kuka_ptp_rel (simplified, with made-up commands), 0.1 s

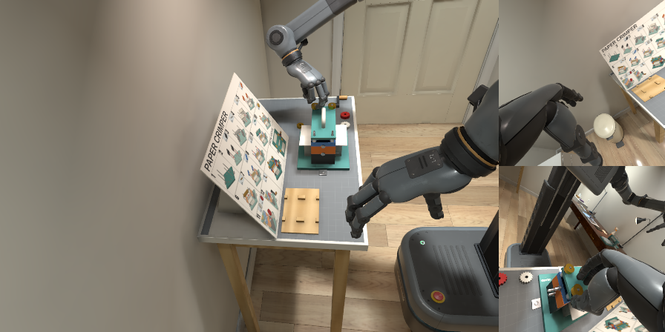R joints 83 39 -126 40 -10 90 41, 581 -175 951, -9 10 -99, -67 73 14, 30, tips 17 23 124, 26 70 125, 6 70 125, -13 40 67. L joints -26 88 39 105 -91 67 -172, 479 427 1158, 0 0 -100, -100 -1 0, 96, tips 17 13 122, 29 -106 123, 6 -107 125, -18 -107 121. Torso joints 724. Base. Camera 604 778 1609, 17 -70 -69, -99 -10 -14

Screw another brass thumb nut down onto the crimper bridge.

R: PTP_REL {A1 -0.65, A2 -4.56, A3 -2.19, A4 -6.64, A5 -2.44, A6 5.15, A7 -7.05}
R: GRIP(29.8)
L: PTP_REL {A1 0.05, A2 0.06, A3 -0.21, A4 -0.19, A5 0.09, A6 -0.14, A7 -0.14}
